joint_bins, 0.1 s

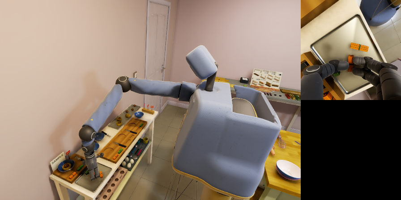R joints 93 -7 -114 86 -66 4 41, 664 257 19, 1 -1 -100, -80 60 -1, 8, tips 0 -16 159, 15 14 160, -15 14 160. Torso joints 778. Base. Camera 74 839 994, 30 -84 -46, -93 -36 5

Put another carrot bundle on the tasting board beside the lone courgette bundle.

130 130 130 131 127 129 127 0 128 128 128 128 128 128 128 128 128 128 128 128 128
